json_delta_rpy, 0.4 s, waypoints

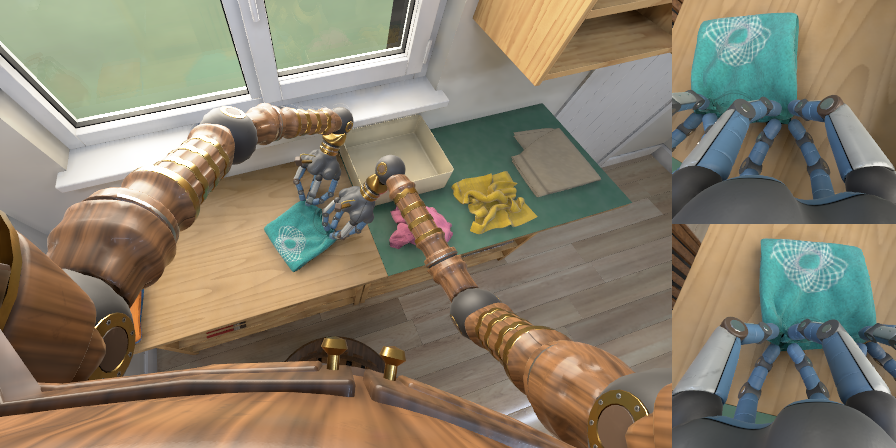R 543 86 883, -32 50 -80, 94 11 -31, 25, tips 0 -24 178, 21 0 177, 0 21 177, -23 0 177. L 650 190 883, -52 29 -80, 7 95 30, 22, tips 0 22 179, 19 0 180, 0 -20 177, -23 0 177. Base. Camera 103 11 1766, 46 7 -88, 15 -99 0

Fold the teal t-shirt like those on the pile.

{"right": {"position": {"x": -0.1, "y": 0.0, "z": 0.0}, "grip": 0.19, "thumb": {"thumb_x": 0.0, "thumb_y": -5.0, "thumb_z": 1.0}, "index": {"index_x": 7.7, "index_y": -0.5, "index_z": 1.7}, "middle": {"middle_x": 0.0, "middle_y": 7.0, "middle_z": 2.0}, "ring": {"ring_x": -6.0, "ring_y": 0.0, "ring_z": 2.0}}, "left": {"position": {"x": 0.7, "y": 0.0, "z": 0.8}, "rotation": {"roll": -0.1, "pitch": 0.1, "yaw": 0.0}, "grip": 0.18, "thumb": {"thumb_x": 0.0, "thumb_y": 6.8, "thumb_z": 0.2}, "index": {"index_x": 9.1, "index_y": 0.1, "index_z": -0.8}, "middle": {"middle_x": 0.0, "middle_y": -7.3, "middle_z": 2.0}, "ring": {"ring_x": -5.0, "ring_y": 0.0, "ring_z": 2.0}}, "base": {"forward": 0.1, "left": 0.0, "turn_left": 0.0}}
